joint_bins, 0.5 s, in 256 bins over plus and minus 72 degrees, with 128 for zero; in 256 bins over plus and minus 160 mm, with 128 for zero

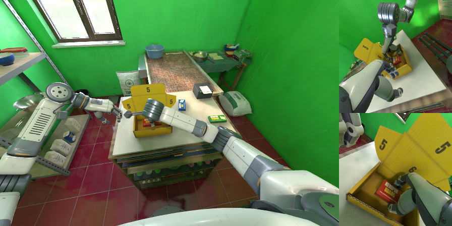R joints 51 12 -61 102 17 -96 61, 554 23 77, 3 0 -100, 100 4 3, 44, tips 15 15 124, 23 75 125, 7 74 125, -10 42 56, -22 42 51. L joints 44 43 -26 96 91 -89 -46, 531 211 142, 2 -10 -99, -16 98 -10, 36, tips 15 -21 124, 23 -72 125, 6 -73 125, -10 -40 66, -21 -39 60. Torso joints 718. Base. Head -9 46. Camera 130 -12 571, 69 -10 -72, -15 -99 0

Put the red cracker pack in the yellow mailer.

122 129 125 123 123 137 129 79 128 128 128 128 128 128 128 128 128 128 128 128 128 128 128 128 128 128 128 128 128 128 95 128 128 128 128 128 128 128 128 128 128 128 128 128 128 128 128 128 128 128 128 128
